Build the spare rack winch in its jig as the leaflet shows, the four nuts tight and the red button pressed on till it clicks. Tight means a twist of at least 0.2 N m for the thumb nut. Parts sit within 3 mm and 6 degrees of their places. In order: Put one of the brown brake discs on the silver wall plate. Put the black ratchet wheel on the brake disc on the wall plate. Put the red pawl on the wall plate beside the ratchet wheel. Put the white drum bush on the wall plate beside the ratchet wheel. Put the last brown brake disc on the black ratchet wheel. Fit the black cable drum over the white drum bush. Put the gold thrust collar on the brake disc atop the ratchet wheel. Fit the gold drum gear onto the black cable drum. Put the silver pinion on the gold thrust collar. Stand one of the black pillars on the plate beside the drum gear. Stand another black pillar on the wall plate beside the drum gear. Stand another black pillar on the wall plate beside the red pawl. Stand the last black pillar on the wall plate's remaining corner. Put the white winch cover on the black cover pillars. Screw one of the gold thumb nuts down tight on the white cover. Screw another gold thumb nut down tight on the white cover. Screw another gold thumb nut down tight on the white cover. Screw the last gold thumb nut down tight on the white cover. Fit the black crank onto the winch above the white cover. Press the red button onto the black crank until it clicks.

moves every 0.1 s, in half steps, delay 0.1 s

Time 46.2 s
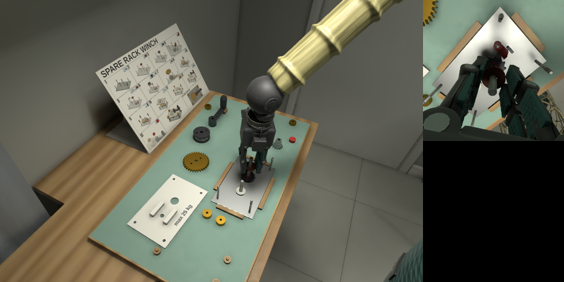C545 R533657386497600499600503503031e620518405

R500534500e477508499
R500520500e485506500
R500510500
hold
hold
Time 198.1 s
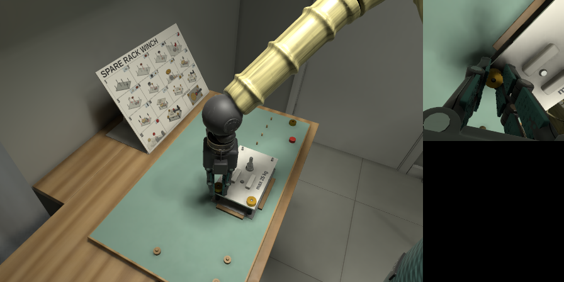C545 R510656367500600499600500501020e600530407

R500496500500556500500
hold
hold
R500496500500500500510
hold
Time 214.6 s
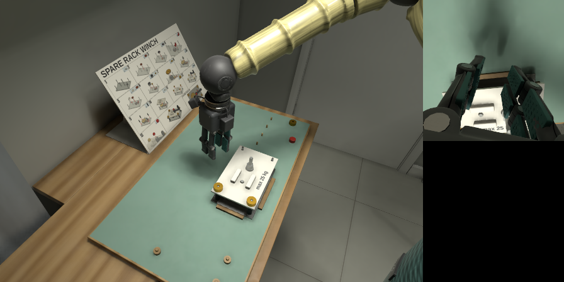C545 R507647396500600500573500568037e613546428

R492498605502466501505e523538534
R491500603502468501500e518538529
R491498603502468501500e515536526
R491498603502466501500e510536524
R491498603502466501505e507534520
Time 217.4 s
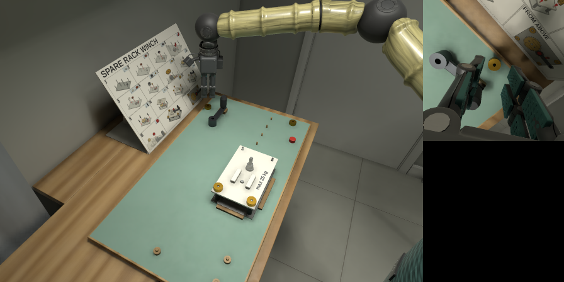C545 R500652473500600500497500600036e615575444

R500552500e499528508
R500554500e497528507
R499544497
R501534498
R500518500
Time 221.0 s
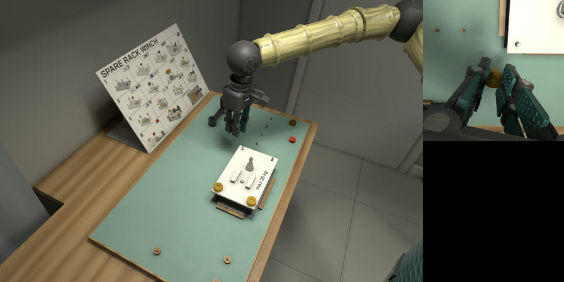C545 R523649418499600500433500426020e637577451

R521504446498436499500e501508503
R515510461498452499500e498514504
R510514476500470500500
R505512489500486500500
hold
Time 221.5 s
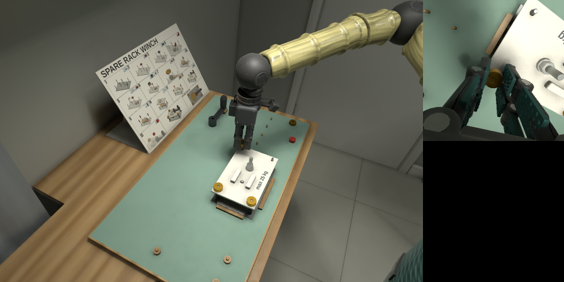C545 R528651406500600500479500402020e638580452

hold
hold
R500502500
R501504498
R501508498
R501508498
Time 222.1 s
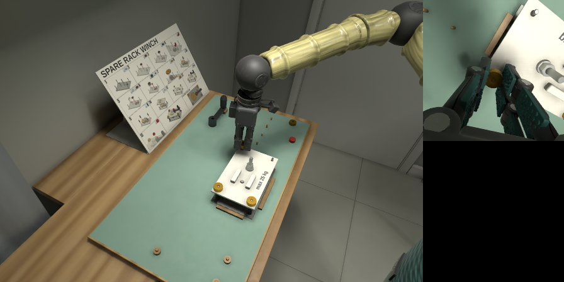C545 R528652405500600500481500402020e638580452

R498508499
R498508499
R500510500
R500510500
R498506499
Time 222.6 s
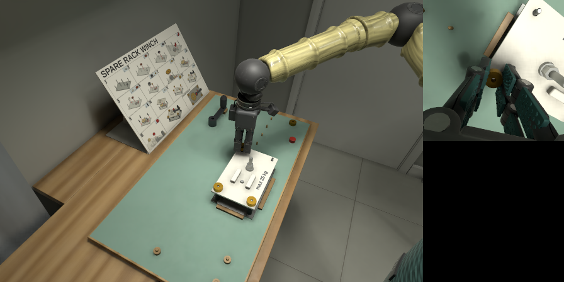C545 R528655405500600500481500402020e637581452

R498500499
hold
hold
hold
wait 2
R498500499500544500500
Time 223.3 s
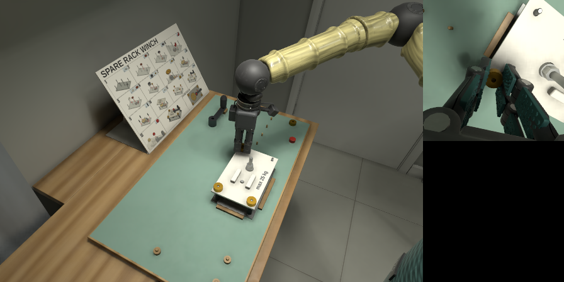C545 R528655405500600500481500402020e637581452

R498500499500588500500e500484496
R498500499500602500500
R498500499500602500500e500480494
R499500497500604500500
R499500497500604500500e499478493
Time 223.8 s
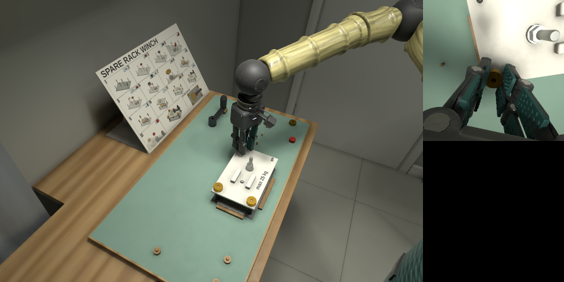C545 R528655405500600500421500439020e637577451

R499500497500604500500
R498500499500602500500e497480492
R498498499500604500500
R498498499500604500500e496476490
R499498497502602501500
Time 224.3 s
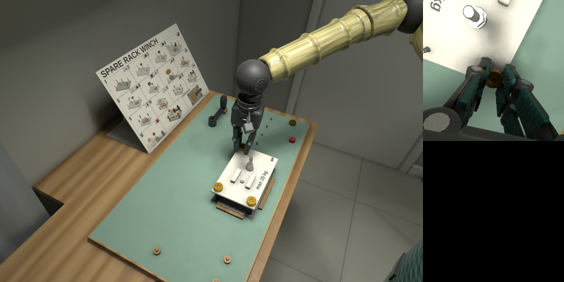C545 R528655405500600500409500542020e637570449

R499498497502602501500e495472487
R498498499501602498500
R498498499500602500500e493472486
R498498499500602500500
R498498499500604500500e492470483
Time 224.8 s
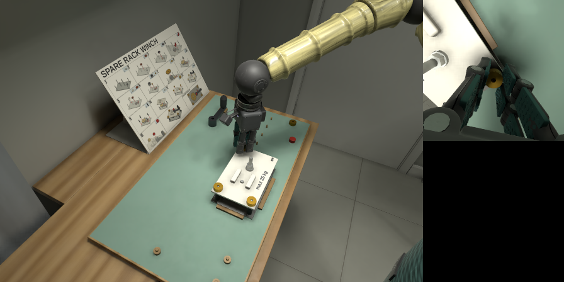C545 R528655405500600500485500599020e635562445

R498498499500604500500
R498498499500602500500e493468482
R498498499500602500500
R498498499500602500500e492464477
R499498497501604498500e490464476
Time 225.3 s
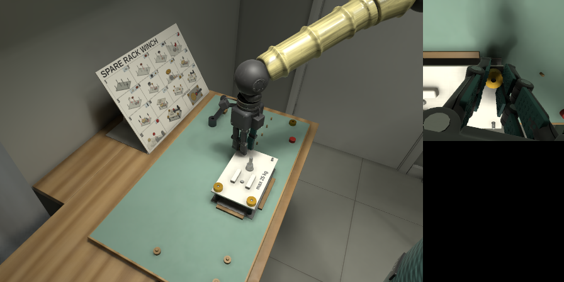C545 R528655405500600500568500573020e634553440

R501498498500608500500e490460472
R501498498500608500500e487456469
R501498498501606498500e484456465
R499498497501606498500e484454461
R499498497501602498500e483452458
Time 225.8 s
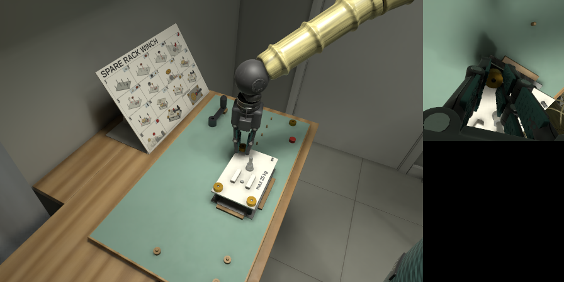C545 R528655405500600499595500470020e631542432

R501496498500566500500
R501496498500524500500
hold
hold
R501498498500500500500
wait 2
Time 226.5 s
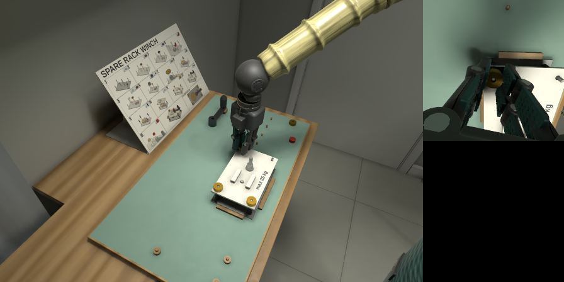C545 R528655405500600499576500435020e628535426

hold
R501498498500500500510
hold
hold
hold
R500502500500498500500
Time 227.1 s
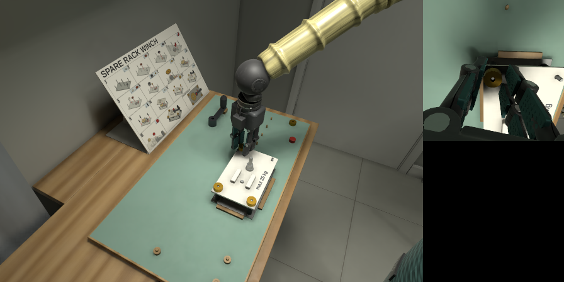C545 R529655405500600499576500435030e629535426

R500500500501466498500
R498498499501424498500e511536531
R498498499500400500500
R500502500500394500500e516548539
R500500500500396500500
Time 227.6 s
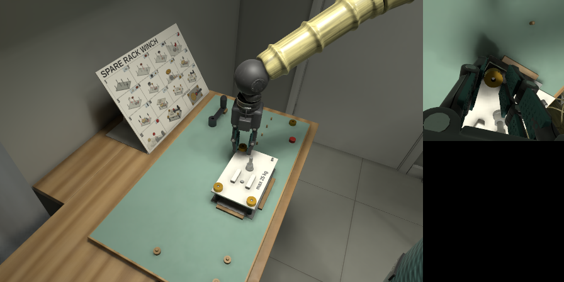C545 R528655405500600500599500488030e630541431

R500500500500396500500e512544533
R498500499500394500500
R500502500500394500500e508542527
R498500499500394500500
R500502500500396500500e508540523
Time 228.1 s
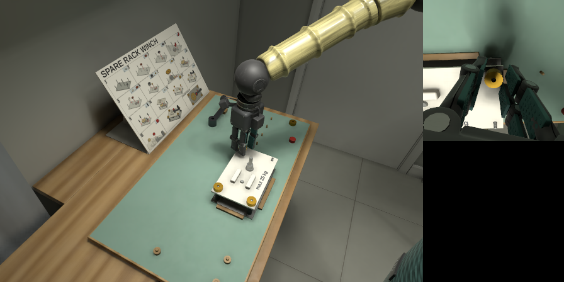C545 R528655405500600500563499578030e633553440

R501500498500396500500
R501500498500396500500e506534518
R499500497500398500500e506536518
R498502499500400500500
R500500500500400500500e503526512
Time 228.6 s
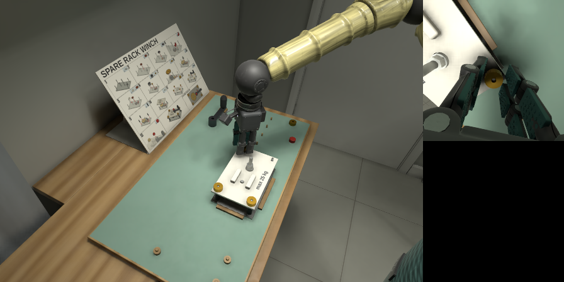C545 R528655405500600501468499595030e635562445

R500498500500400500500e505530515
R500502500500400500500e503532514
R500502500500400500500
R499500497500400500500e504526510
R499498497500398500500
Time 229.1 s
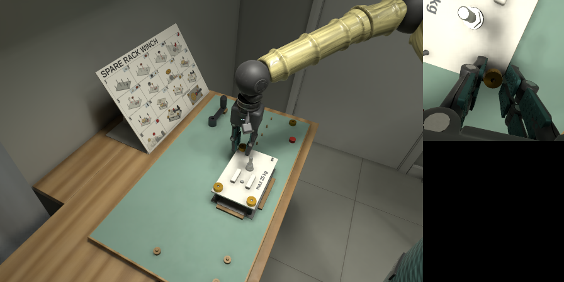C545 R528655405500600500404499528030e636570448

R500500500500400500500e502526510
R500500500500400500500
R500500500500398500500e503522508
R500500500499400502500e503526508
R500500500500400500500
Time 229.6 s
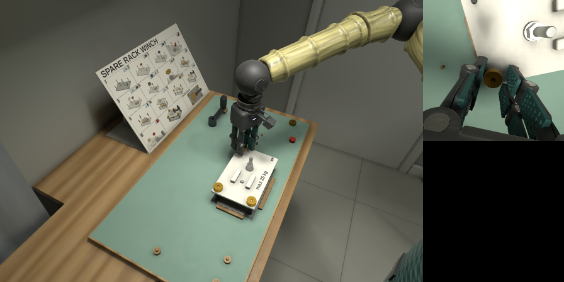C545 R528655405500600500417500444030e637576451

R500500500500398500500e500522506
R499498497500400500482
R501502498500428500500e500520506
R498500499500470500500
R498500499
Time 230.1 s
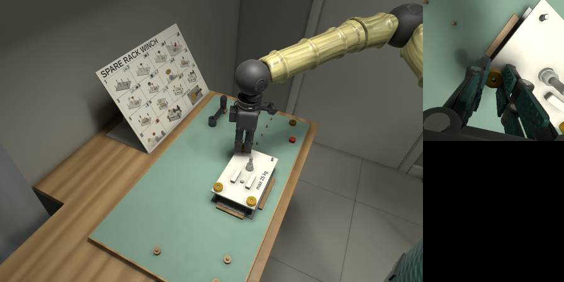C545 R528655405500600500493500400020e637582453

hold
R498500499500528500500
R498500499500568500500
R498500499500594500500e500480494
R498500499500602500500e500486496
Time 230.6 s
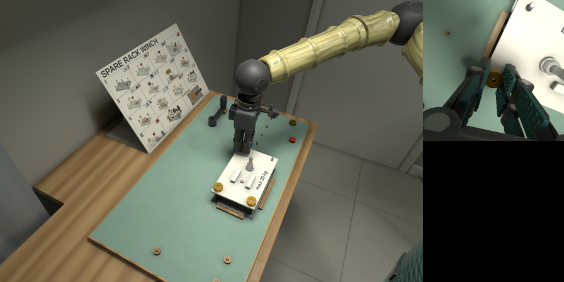C545 R528655405500600500470500405020e637580452

R498500499500600500500
R498500499500602500500e499478493
R498500499500602500500
R498500499500602500500e497478492
R498500499500600500500
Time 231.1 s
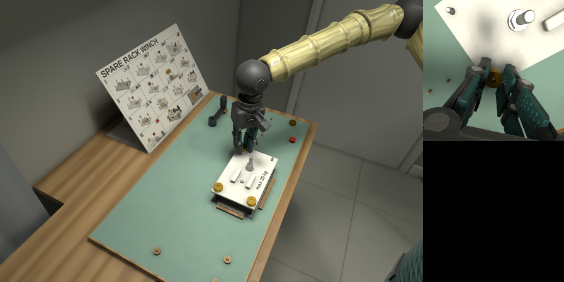C545 R528655405499600500404499471020e637574450

R498500499500600500500e498478490
R498500499500602500500e496478490
R498500499500602500500e494476489
R498500499501602498500e494474489
R498500499501602498500
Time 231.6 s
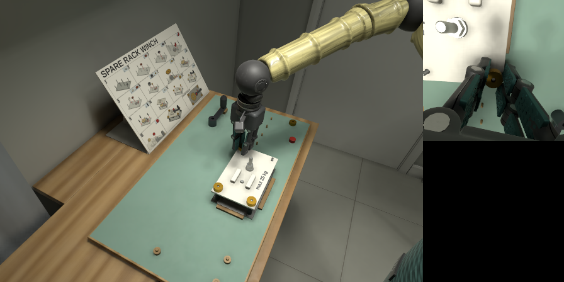C545 R528655405500600500429499570020e636568448

R498500499500600500500e495470487
R498500499500602500500e497474488
R500500500500602500500e494470484
R500500500500604500500e494468482
R500500500501604498500e493466482
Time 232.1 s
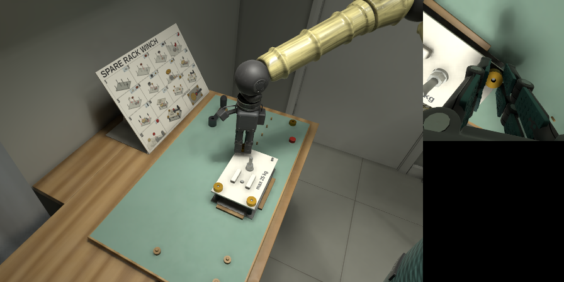C545 R528655405500600500518500598020e635560444

R501500498501606498500e492464479
R501500498500604500500e492464479
R501498498500606500500e490462476
R501498498501606498500e488460473
R501498498501604498500
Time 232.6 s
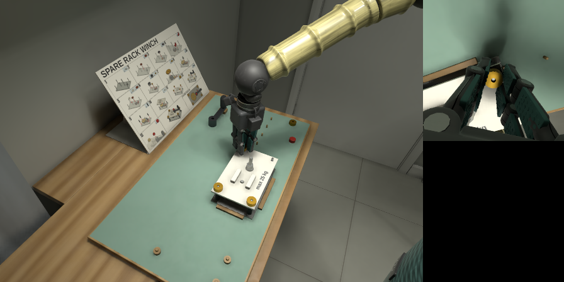C545 R528655405500600500593500536020e633550438

R501498498500604500500e488458467
R501498498501606498500e486458466
R501498498501608498500e482454460
R501498498500580500500
R501498498500536500500
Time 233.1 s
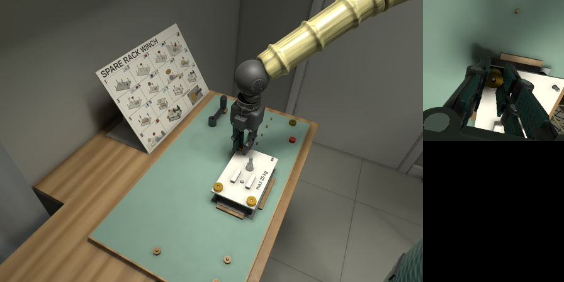C545 R528656405500600499581500442020e629538429

hold
hold
R501498498500498500510
hold
hold
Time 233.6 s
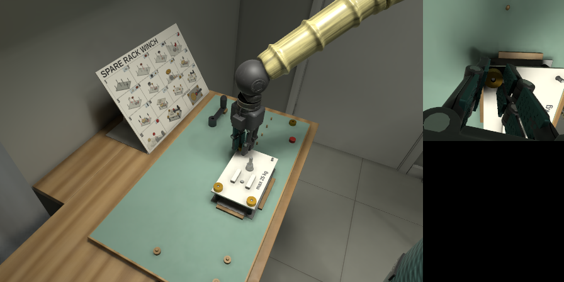C545 R528655405500600499576500435029e629536426

hold
R498500499501490498500
R498500499501448498500e507526525
R500500500500408500500
R501502503500394500500e518548540
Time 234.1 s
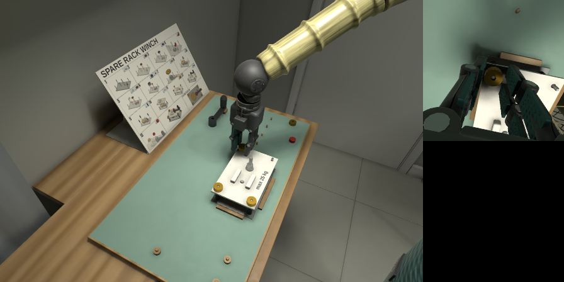C545 R528655404501600500591499458030e629538429

R500500500500394500500
R499500497500394500500e512546533
R499500497500396500500
R500502500500396500500e508542527
R500500500500394500500
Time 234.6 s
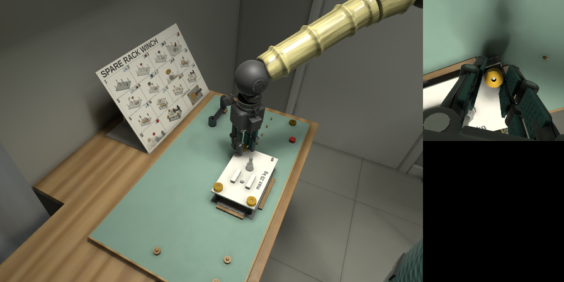C545 R528655405500600500583499555030e633550438

R500502500500396500500e506538522
R498500499500396500500e506540522
R500500500500396500500
R500500500500398500500e505532515
R501500498500398500500
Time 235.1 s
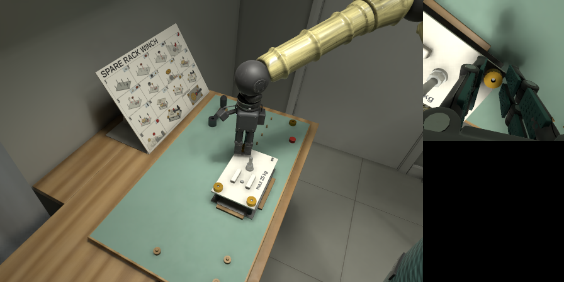C545 R528655405500600501498499600030e635560444

R501502498500398500500e503530514
R498500499500400500500e503532514
R498500499500400500500
R500500500500400500500e504526510
R501500498500400500500
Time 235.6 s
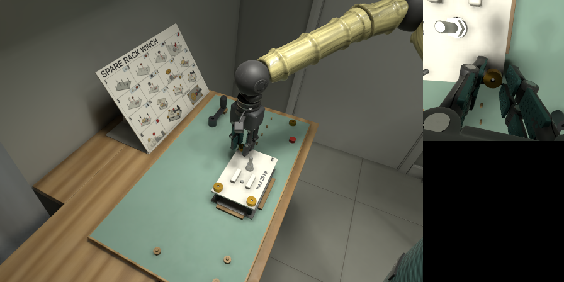C545 R528655405500600500416499554030e636568448

R500500500500400500500e503530512
R498500499500398500500
R500502500500400500500e502526510
R501500498500400500500
R500500500500400500500e503522508
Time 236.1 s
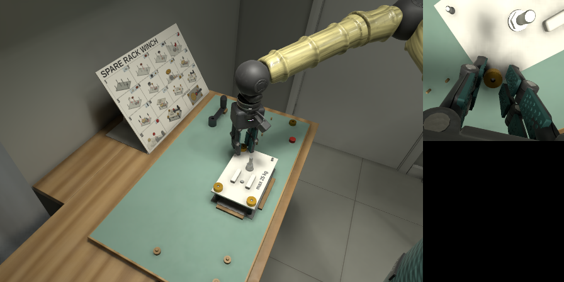C545 R528655405500600500408500462030e637575451

R498500499500400500500
R500502500500400500500e501522507
R499498497499400502500
R501500498498410499482e502518505
R500500500500446500500
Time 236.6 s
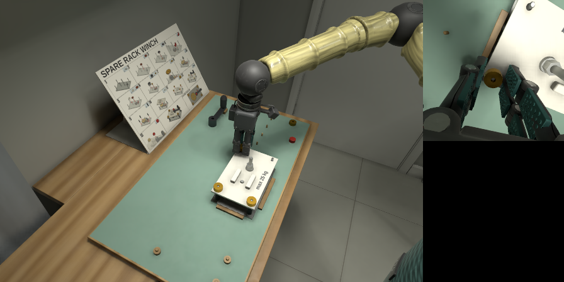C545 R528655405499600499479499402030e637581452

hold
hold
hold
hold
hold
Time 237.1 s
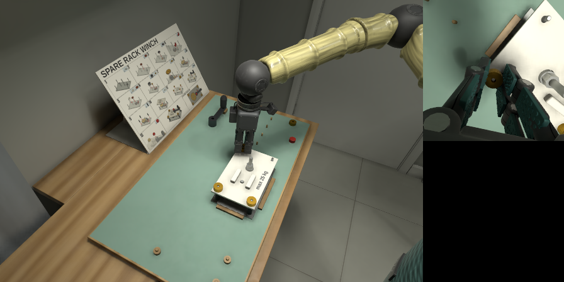C545 R528655405500600500494500400021e637582453

hold
R498500499500510500500
R498500499500546500500e498496499
R498500499500584500500
R498500499500600500500e499478493
R498498499500602500500e499480493
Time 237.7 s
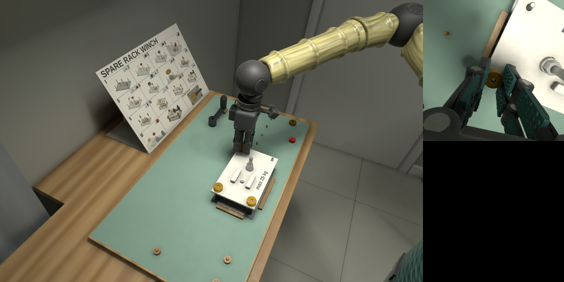C545 R528655405499600500461499408020e637580452

R498498499500600500500e499480493
R498498499500600500500
R498498499500602500500e497478492
R498498499501602498500
R498498499501600498500e495476491
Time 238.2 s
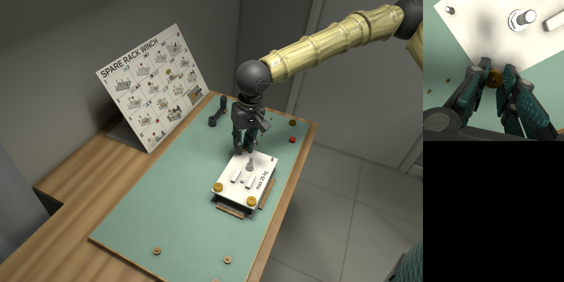C545 R528656405499600500402499481020e637575450

R498498499500602500500
R498498499500602500500e498476490
R498498499500602500500
R498498499500600500500e494474489
R498498499501602498500e494474489
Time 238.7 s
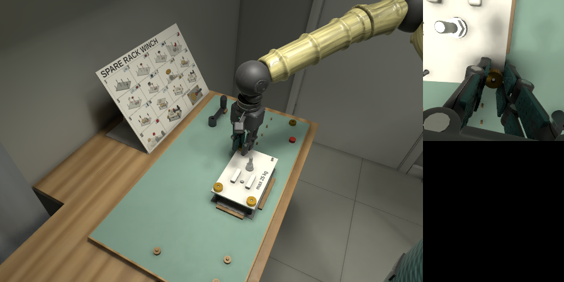C545 R528656405500600500428500570020e636568447

R498498499501602498500
R500498500500600500500e495470485
R500498500502602501500e495472485
R500498500503604499500e493468482
R501498498501606498500
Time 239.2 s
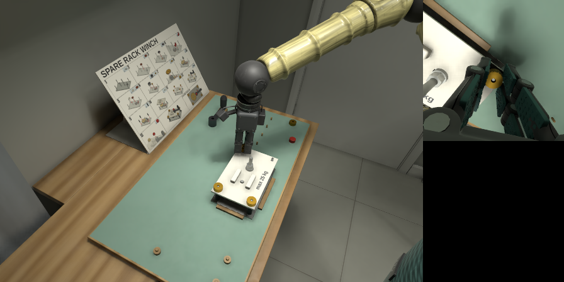C545 R528656405500600500518500598020e635560444

R501498498500606500500e492462479
R501498498501604498500e492464479
R501498498501606498500e490462476
R501498498501604498500
R501498498501604498500e486458470
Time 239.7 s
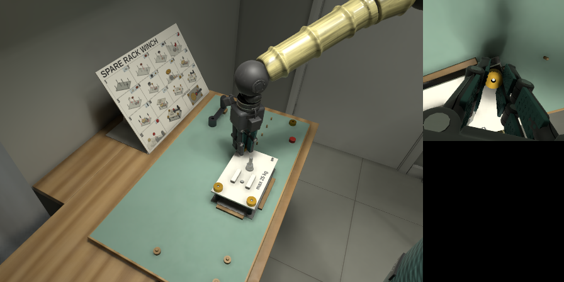C545 R528656405500600500593500536020e633550438

R501498498501606498500
R501498498500608500500e485454463
R501496498500598500500e486460466
R501496498501558498500
R501496498501520498500
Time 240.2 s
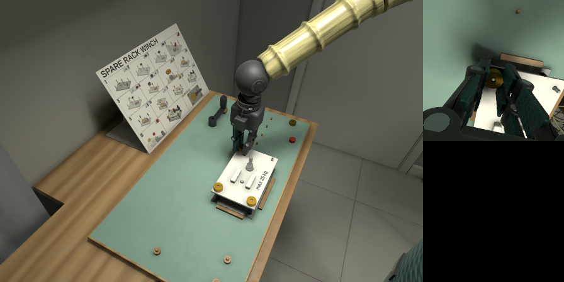C545 R528656405500600499581500442020e629538429

hold
hold
R501496498500498500510
hold
hold
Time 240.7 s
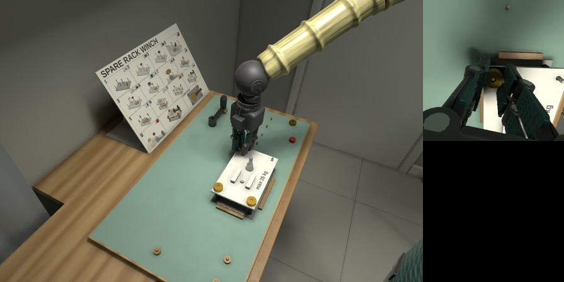C545 R528656405500600499576499435029e629537427

hold
R500502500500490500500
R500500500500448500500e510528524
R500500500500408500500e514548539
R499502502500396500500
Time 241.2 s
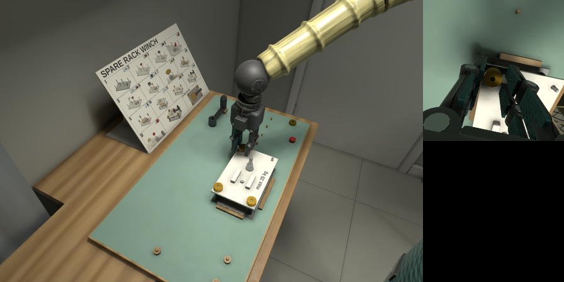C545 R528655405500600500591499458030e630539430

R498502499500394500500e512546533
R499498497500394500500
R500500500500394500500e510542528
R500500500500396500500e508542527
R499502497500396500500e506536522
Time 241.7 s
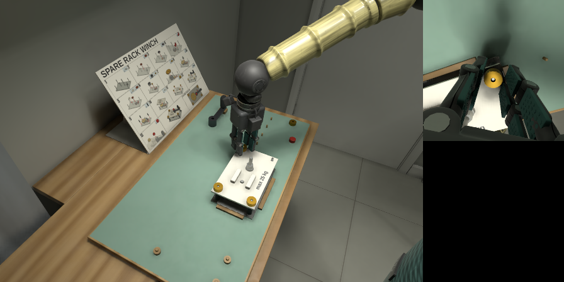C545 R528655405500600500583500556030e633551439

R499500497500396500500e507536520
R501500498500396500500
R500500500500396500500e506534518
R500500500500398500500
R498500499500400500500e505530515
